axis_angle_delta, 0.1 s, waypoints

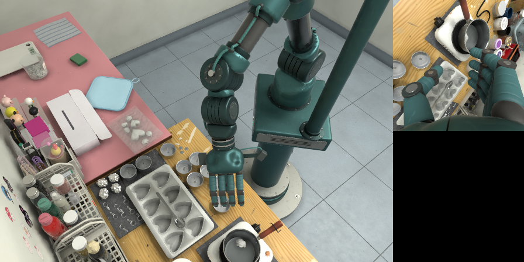R 225 544 164, -21 52 -83, -1 85 53, 47, tips 0 -38 145, 35 27 147, 12 26 147, -12 27 147, -35 27 147. Camera 253 925 960, 10 -59 -80, -99 -16 0

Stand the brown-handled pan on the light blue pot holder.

position: -2.2 0.7 0.7; rotation: -0.09 0.24 0.97 9.9; gripper: 3.5; thumb: 0.0 0.8 -0.1; index: 0.0 -0.2 0.0; middle: 0.0 -0.3 0.0; ring: 0.0 -0.2 0.0; little: 0.0 -0.3 0.0
